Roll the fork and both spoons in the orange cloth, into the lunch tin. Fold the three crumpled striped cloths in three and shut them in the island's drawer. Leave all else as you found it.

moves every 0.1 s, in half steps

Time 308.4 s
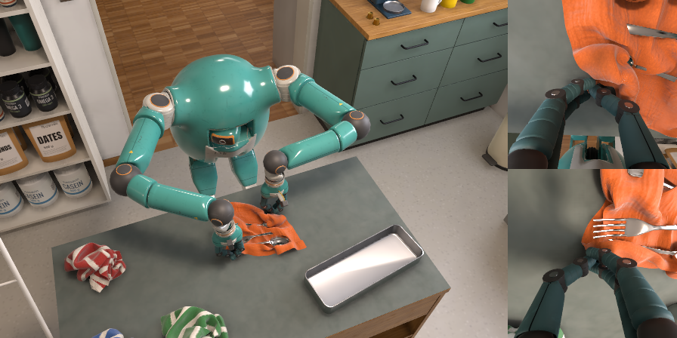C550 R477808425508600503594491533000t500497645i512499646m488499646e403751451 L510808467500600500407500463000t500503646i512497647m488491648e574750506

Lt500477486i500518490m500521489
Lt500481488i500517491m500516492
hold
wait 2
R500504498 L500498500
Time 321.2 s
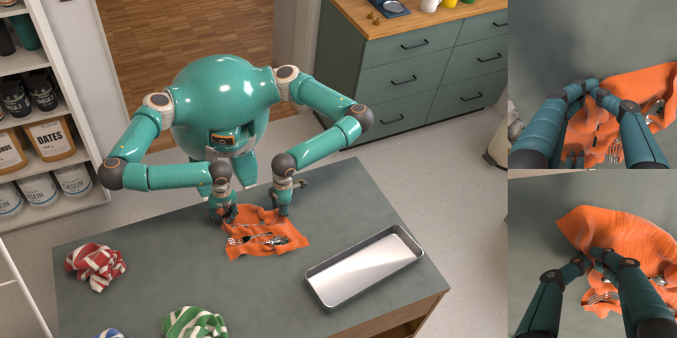C550 R469807457500600500594500534000t500491646i512504647m488506647e395746453 L516807464500600500530500405000t500502645i512501645m488497647e576745508

R489498496 L509500506
R489500496 L509500506m500517491
R489500498 L509500506
R489498498 L509500506
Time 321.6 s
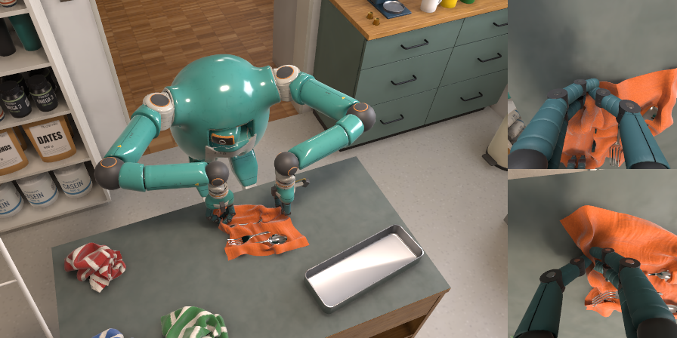C550 R467807456500600500594500534000t500492646i512504647m488506647e392746453 L518807465500600500530500405000t500502645i512502645m488497647e578745510

R489498496 L511498506
R489500496 L511498506
R487500496 L511500506
R489500496 L509500504
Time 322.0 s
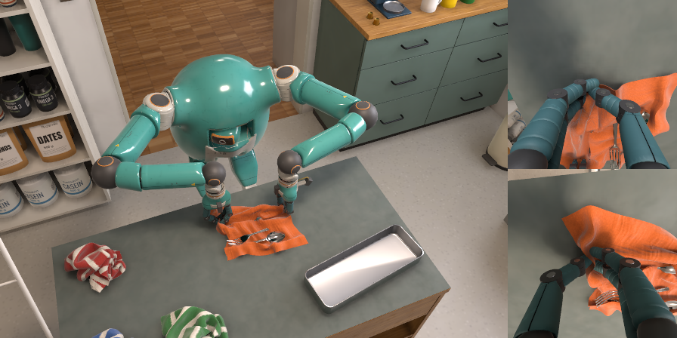C550 R465807455500600500594500534000t500492646i512504647m488505647e390746454 L520807466500600500530500405000t500502645i512502645m488497647e580744512

R489500496 L509498506
R487500496 L511500506
R485500495 L513500506
R500500500500500500500 L500500500500500500500
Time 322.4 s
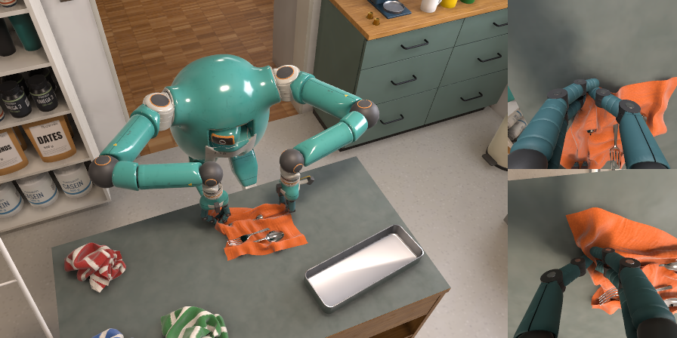C550 R463806455501600500594500534000t500493646i512505648m488507648e388746455 L522807467499600500529500404000t500501644i512502645m488497647e581744513

R504502501m500478489
R500504500500502502500
R498502500 L502500500
hold
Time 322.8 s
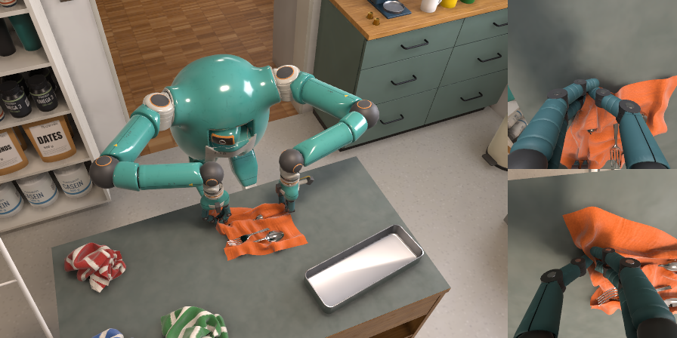C550 R464806455500600500594500534000t500493646i512505648m488506648e389746454 L521807467499600500529500404000t500501644i512502645m488497647e581744513

hold
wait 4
R496502499 L504500499502498498500
R494502499 L506500501
R493502497 L506500501
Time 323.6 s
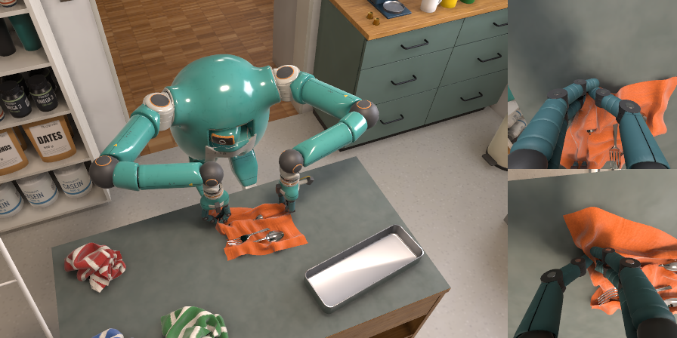C550 R464806455501600500594499534000t500493646i512505648m488506648e389746454 L521807467500600500530500405000t500501644i512502645m488497647e581744513

R491502498 L509500502
R491502498 L511500504
R489502498
R489502498 L511502504
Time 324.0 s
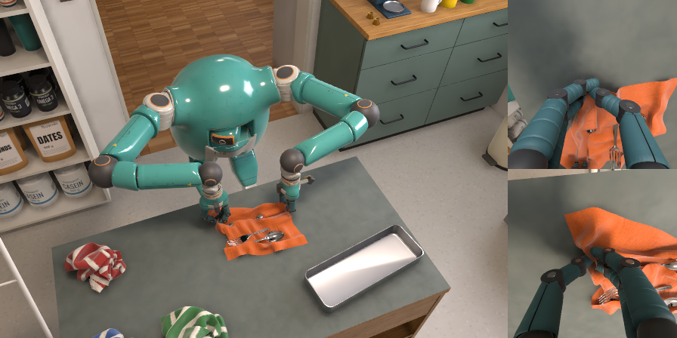C550 R463806455501600500594499534000t500493646i512505648m488507648e388746455 L522806468500600500530500405000t500501644i512502645m488497647e581744513

R502502500 L500502500500500500500
L500500498
hold
hold
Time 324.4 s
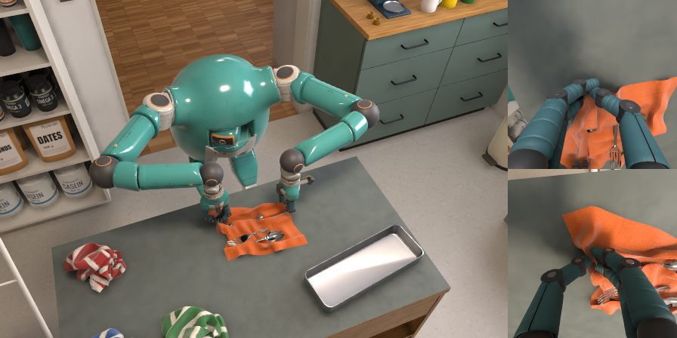C550 R464806455501600500594499534000t500493646i512505648m488506648e389746454 L521807467499600500529500404000t500501644i512502645m488497647e581744513

hold
hold
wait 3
R495492505 L501492506
R494484509 L500482510
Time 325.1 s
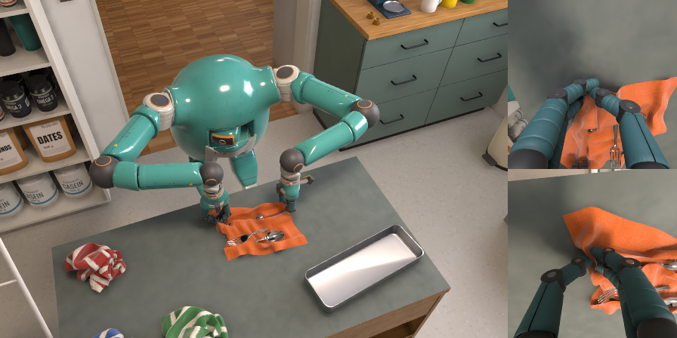C550 R464806455501600500594499534000t500493646i512505648m488506648e389746454 L521806468499600500529500404000t500501644i512502645m488497647e581744513

R494478511 L498476513
R494476511 L497476515
R494476509 L497476515
R494478509 L499476515
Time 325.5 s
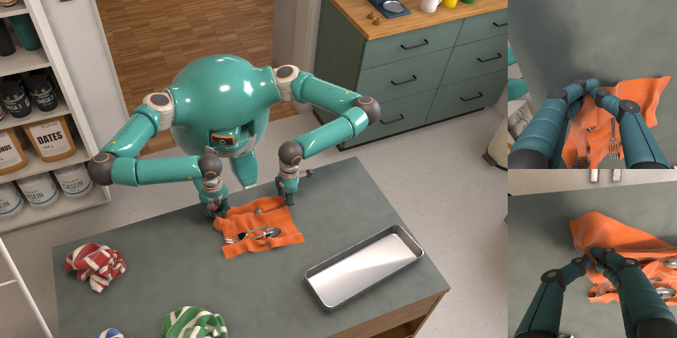C550 R463801458501600500594500534000t500493646i512505648m488506648e388743455 L520801471499600500530500404000t500501644i512502645m488497647e581742514

R494478511 L496476513
R494476511 L496476513
R494476509 L497476515
R496476509 L497476515
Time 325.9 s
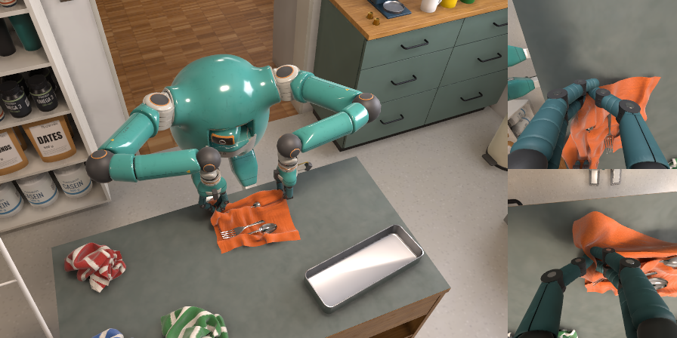C550 R462795460501600500594500534000t500493646i512505648m488506648e387741456 L519795474499600500530500404000t500501644i512502645m488497647e582738516

R496476511 L496474513
R494478511 L498476513
R495486507 L500486508
hold
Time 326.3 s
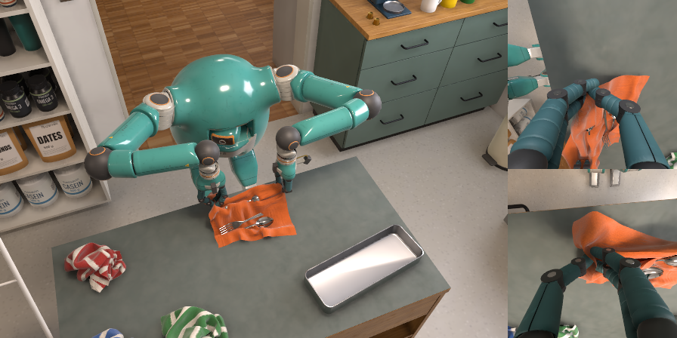C550 R462792462500600500594500534000t500493646i512505648m488506648e387739456 L518792476499600500530500404000t500501644i512502645m488497647e582737516

hold
hold
hold
hold
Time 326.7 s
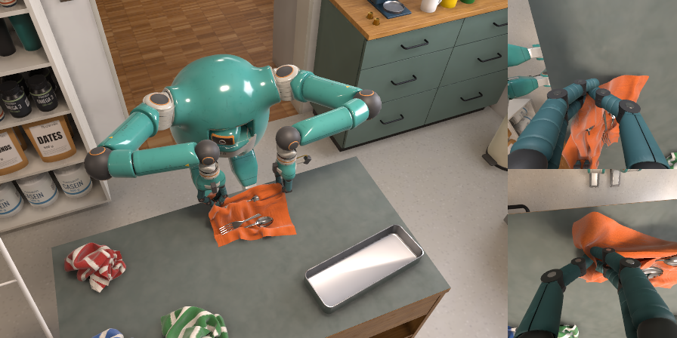C550 R462791462500600500594500534000t500493646i512505648m488506648e387739456 L518791476499600500530500404000t500501644i512502645m488497647e582737516

hold
hold
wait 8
R496514503 L499514506
R495528507 L498528513
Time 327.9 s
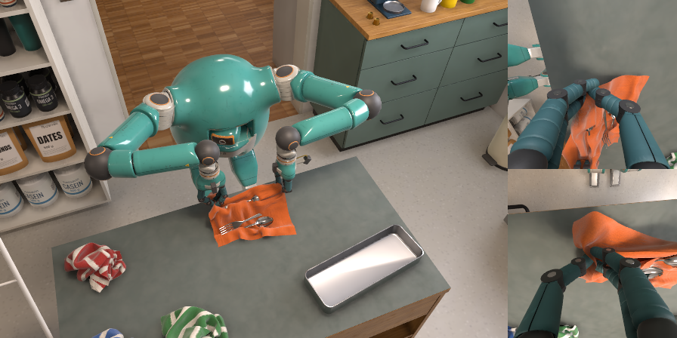C550 R462793462500600500594500534000t500493646i512505648m488506648e387740456 L518793476499600500530500404000t500501644i512502645m488497647e582737516

R496534511 L497534515
R496532511 L496534513
R496532511 L496534513
R496534509e496510499 L496534513
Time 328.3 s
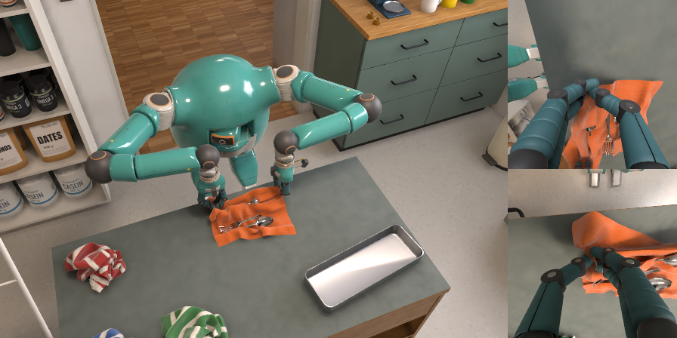C550 R461799465500600500594500534000t500493646i512505648m488506648e386743456 L517800479499600500530500405000t500501644i512502645m488497647e583741516

R496534511e498508498 L496534513e500506500
R496530509 L496532513e498504498
R497520507 L500518508e498506498
R498510502 L501510504
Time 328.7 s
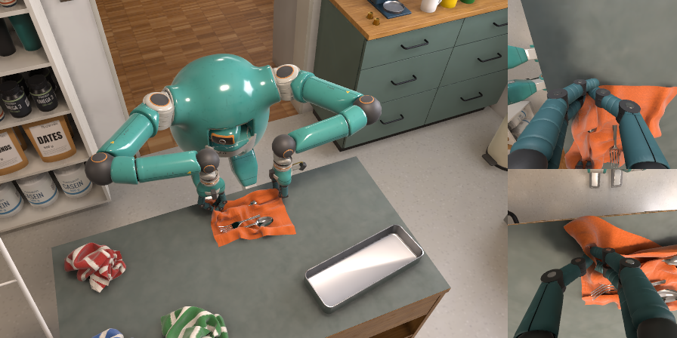C550 R460805467500600500594500534000t500493646i512505648m488506648e386744455 L516806481500600500530500404000t500501644i512502645m488497647e583742516

hold
hold
hold
hold
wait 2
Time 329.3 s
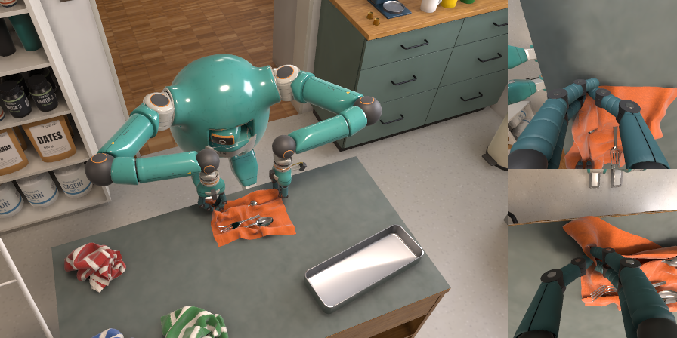C550 R460806467500600500594500534000t500493646i512505648m488506648e386745455 L516806481499600500530500404000t500501644i512502645m488497647e583743516

L502500502t500486491i500509495m500513493
L504500501t500501497i500494499m500499497
L506498501t500518501i500482502m500484500
Lt500522502i500477502m500480501
L504496501t500524502m500479501
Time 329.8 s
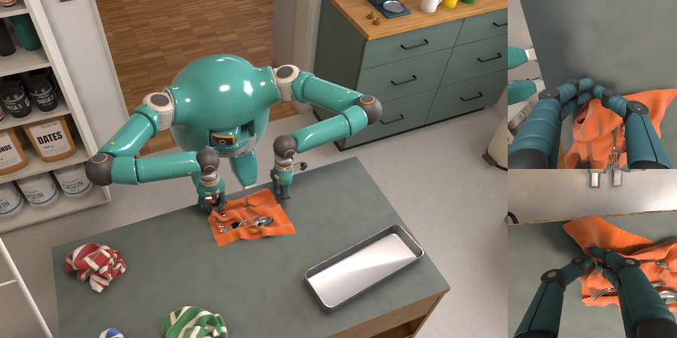C550 R460806467500600500594500534000t500493646i512505648m488504647e386745455 L517806481500600500530500405010t500514645i512488646m488486646e583743516

L502494502t500511500m500489500
L504490499t500503500m500496500
L506486497m500501500
L507478495m500501500
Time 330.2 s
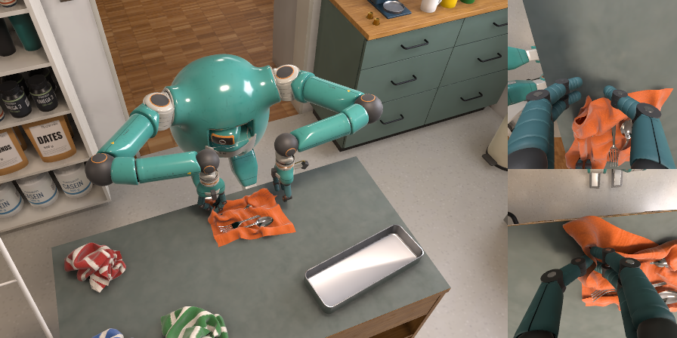C550 R460806467500600500594500534000t500493646i512505648m488504647e386745455 L518804481500600500530500404031t500525645i512477647m488476647e584742517

L507470493t500499500
L508466490
L508466490
L505478495
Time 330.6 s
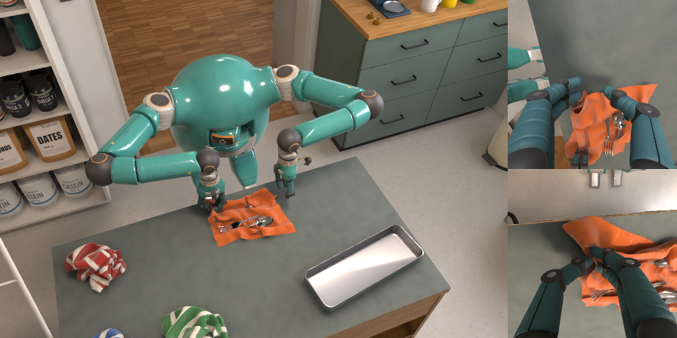C550 R460806467500600500594500534000t500493646i512505648m488504647e386745455 L520796480499600500530500405030t500524645i512477647m488477647e584738519

hold
hold
hold
hold
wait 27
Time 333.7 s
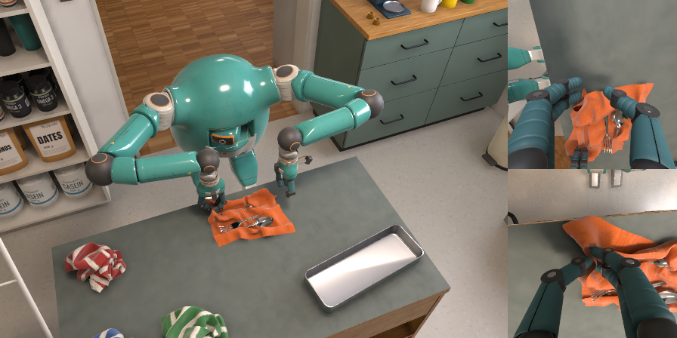C550 R460806467500600500594500534000t500493646i512505648m488504647e386745455 L520796480500600500530500405030t500524645i512477647m488477647e584738518

L497500494500514498500
L496500491500528500500
L496502489500532500500
L496502491500532500500
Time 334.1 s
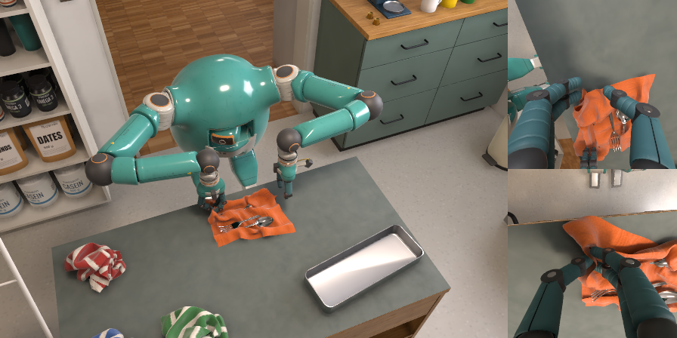C550 R460806467500600500594500534000t500493646i512505648m488504647e386745455 L519796478500600500511500401030t500524645i512477647m488477647e583740517

L494502491500534500500
L494504491500534500500
L494504491500532500500
L495502493500532500500
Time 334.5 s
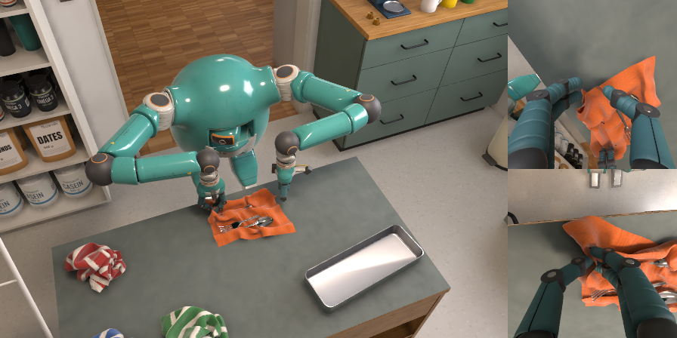C550 R460806467500600500594500534000t500493646i512505648m488504647e386745455 L518797476500600500489500401030t500524645i512477647m488477647e582741515

L495504493500534500500e492502491
L493506493500534500500e493498493
L493504493500534500500e492504491
L494504491500532500500e495504493
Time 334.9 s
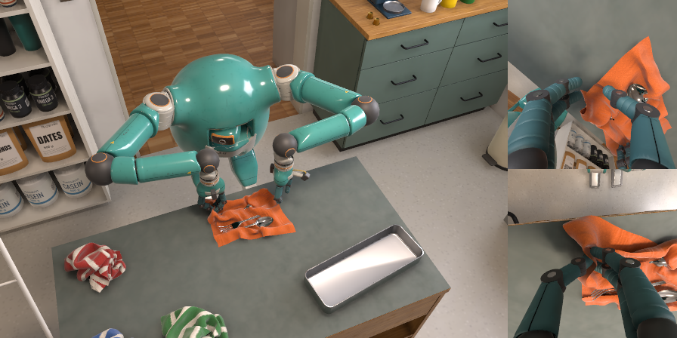C550 R460805466500600500594500534000t500493646i512505648m488504647e386744455 L517797474500600500464500407030t500524645i512477647m488477647e580741513

L495510493500532500500
L493504493500534500500
L491506496500534500500
L491508496500532500500
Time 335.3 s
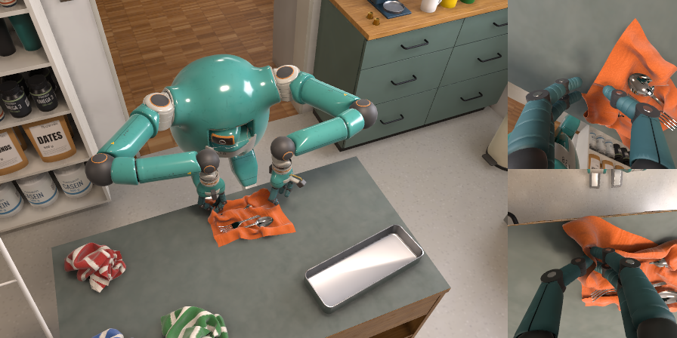C550 R460806467500600500594500534000t500493646i512505648m488504647e386745455 L515799473501600500439501421030t500524645i512477647m488477647e578743511

L493508495500532500500
L493508495500532500500
L491510496500530500500
L491512498500526502500
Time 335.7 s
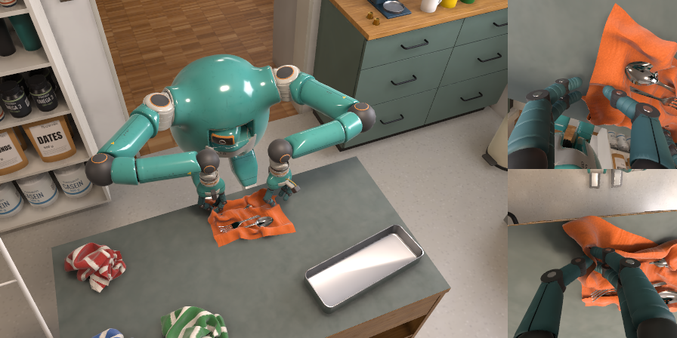C550 R460806467500600500594500534000t500493646i512505648m488504647e386745455 L513801472501600500424501435030t500524645i512477647m488477647e577745510

L491516498500522502500
L491522498500518500500
L491528498500516500500
L493526497500514500500
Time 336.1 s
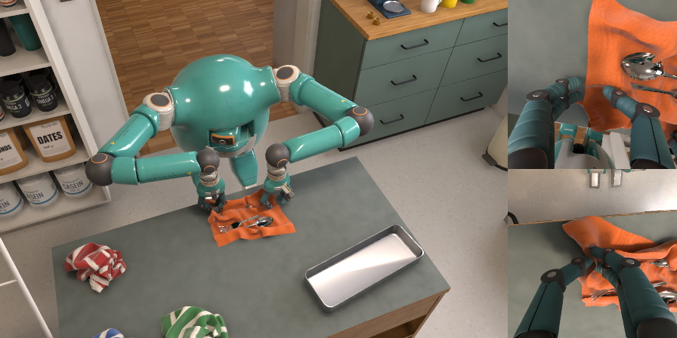C550 R460806467500600500594500534000t500493646i512505648m488504647e386745455 L511806471500600501415501447030t500524645i512477647m488477647e576748508

L496516499500508500500
hold
hold
hold
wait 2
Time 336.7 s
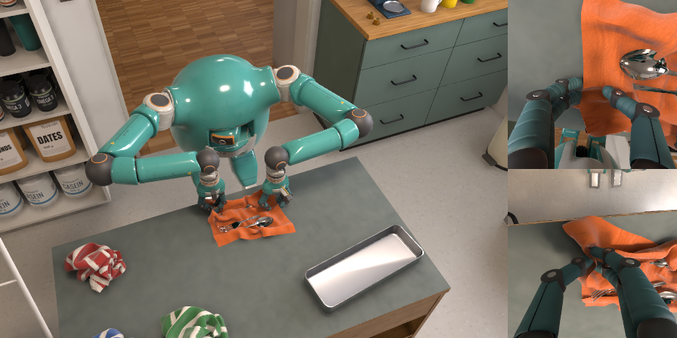C550 R460806467500600500594500534000t500493646i512505648m488504647e386745455 L511807471500600500413500450029t500523645i512477647m488477647e576749508

Lt500501501
L500504500
hold
hold
Lt500502501
L500502500
hold
L500504500t500503500
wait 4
Lt500502501
hold
hold
Lt500496501i500506500m500505500
Lt500496500
